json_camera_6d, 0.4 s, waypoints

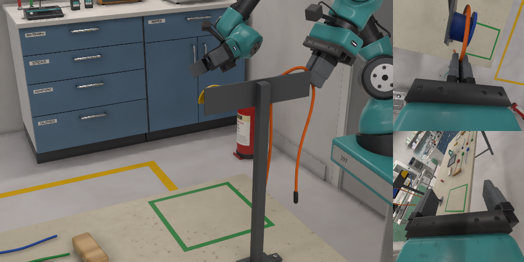R 23 -187 1473, -68 45 -59, -54 23 81, 94. L 228 -103 1016, -47 88 7, -50 -34 80, 5. Camera 686, -1 -92 -40
{"right": {"position": [0.023, -0.187, 1.473], "rotation": [-0.497, -0.864, -0.085, -0.544, 0.233, 0.806], "gripper": 0.094}, "left": {"position": [0.228, -0.103, 1.016], "rotation": [-0.728, -0.343, -0.594, -0.495, -0.336, 0.801], "gripper": 0.005}}

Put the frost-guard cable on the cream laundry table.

{"right": {"position": [0.023, -0.187, 1.473], "rotation": [-0.497, -0.864, -0.085, -0.544, 0.233, 0.806], "gripper": 0.094}, "left": {"position": [0.178, -0.128, 1.064], "rotation": [-0.731, -0.336, -0.593, -0.495, -0.338, 0.801], "gripper": 0.000}}
